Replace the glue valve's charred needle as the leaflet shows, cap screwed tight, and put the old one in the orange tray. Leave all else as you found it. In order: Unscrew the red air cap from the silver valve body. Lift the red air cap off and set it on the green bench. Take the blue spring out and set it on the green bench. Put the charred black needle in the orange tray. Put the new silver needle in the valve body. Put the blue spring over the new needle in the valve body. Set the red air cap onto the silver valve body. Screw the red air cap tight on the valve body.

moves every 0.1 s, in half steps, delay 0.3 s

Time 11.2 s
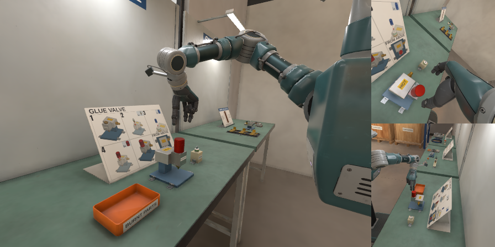C510 R498528409500600500549500587081t515497624i524592625m506595625r490540566l479539560e558456419

R501516494t500514500i499495501m500493500r500500497l500501498
R501506497t500498500i500501500m501500500r501500500l500500501
Rr500500501l500500501
Rm500503500
hold
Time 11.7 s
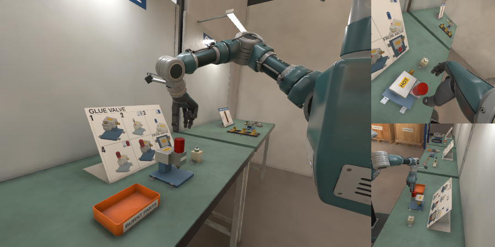C510 R498533408500600500551500586068t515507625i524590626m506591625r490540565l479539558e556457418

hold
R494510492t500502500i500498500m500497500
R489522491t500507500i500492500m500491500
R485532488t500510500i500489500m500488500
R487534492t500510500i500490500m500495500
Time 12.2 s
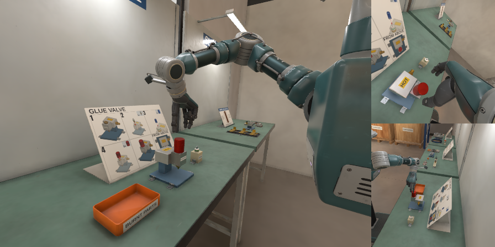C510 R498534408500600500551501586075t515502625i524592626m506592625r490540566l478539559e556458419

R493536493t500502500i500496500m500495500
R498534497t500502500i500498500m500498500
R501532497t500498500m500499500
R501528497t500506499i500496499m500498499r500500499
R502516496t500501500i500499500m500499500r500500501
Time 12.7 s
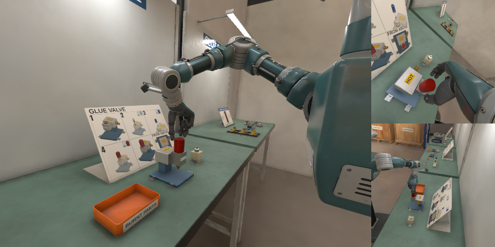C510 R495542407500600500551500586054t515511625i524580626m506581625r490540566l478539559e551461418

Rt500503500i500498500m500498500r499500500
R501498497i500501500m500500501r500500501
Rt500503500i500497500m500498500
Rt500508500i500492500m500492500
Rt500512500i500488500m500487500
Rt500512500i500488500m500500499
